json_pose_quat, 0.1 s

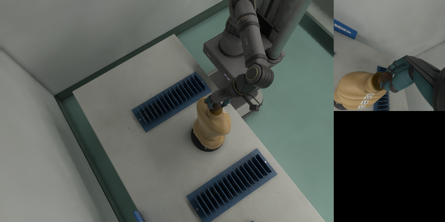R 411 288 402, 0 1 -100, 85 -52 -1, 24, tips 12 20 104, 18 57 105, 3 57 105. Base. Camera 714 524 1302, -15 -33 -93, -84 54 -6
{"arm": {"position": [0.411, 0.288, 0.402], "rotation": [0.005, -0.873, -0.488, 0.000], "gripper": 0.024, "thumb": [0.012, 0.020, 0.104], "index": [0.018, 0.057, 0.105], "middle": [0.003, 0.057, 0.105]}, "base": [0.000, 0.000, 0.000]}

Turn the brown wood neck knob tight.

{"arm": {"rotation": [-0.002, -0.959, -0.284, 0.000], "gripper": 0.009, "thumb": [0.016, 0.047, 0.095], "index": [0.017, 0.039, 0.099], "middle": [0.004, 0.047, 0.101]}}
